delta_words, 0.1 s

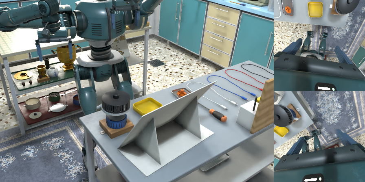R -328 475 1057, 0 100 1, -97 0 -24, 110. L -46 398 1269, 0 100 0, -90 0 -44, 110. Base. Camera 822, 1 51 86, 100 -2 0

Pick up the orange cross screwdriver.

R away 1 L away 1 B546475488
